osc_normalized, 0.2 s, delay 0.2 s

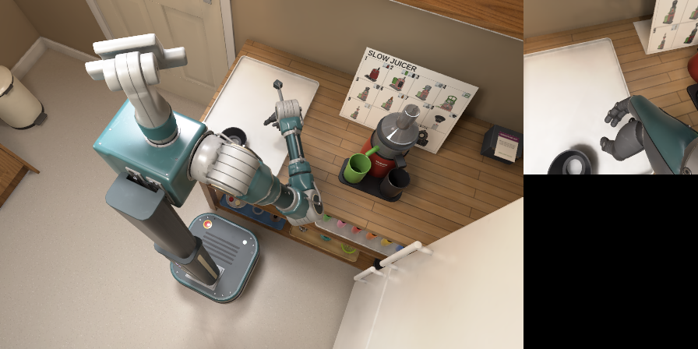R 457 -88 930, -18 61 -77, 69 -48 -54, 26, tips 15 26 124, 23 67 125, 6 67 125, -10 40 66, -22 39 60. Base. Camera -212 -374 2151, 35 17 -92, 43 -90 0

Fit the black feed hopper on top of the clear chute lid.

[-0.080, 0.151, -0.111, 0.035, 0.017, 0.033, 0.46, 0.000, 0.000, 0.000, 0.000, 0.000, 0.000, 0.000, 0.000, 0.000, 0.000, 0.000, 0.000, 0.000, 0.000, 0.000, 0.000, 0.000, 0.000]
